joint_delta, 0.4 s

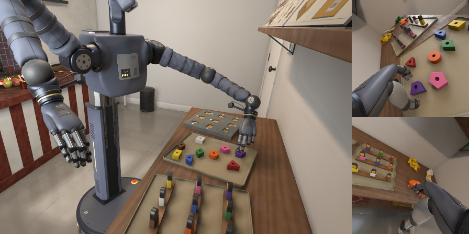R joints -5 140 -34 122 -26 3 156, 421 -451 263, 0 0 -100, 100 0 0, 96, tips 15 -12 123, 21 106 124, 4 106 125, -13 107 122, -28 104 102. L joints 64 41 -75 56 111 -60 -71, 624 264 62, 0 0 -100, -32 95 0, 61, tips 15 -9 124, 24 -85 125, 6 -84 126, -10 -40 66, -21 -39 60. Torso joints 703. Base. Camera 949 -702 597, -56 73 -39, 78 62 5

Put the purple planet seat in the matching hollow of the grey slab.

L511446515397518398351501t500500500i500500500m500501500r500500500l500500500 B500500500
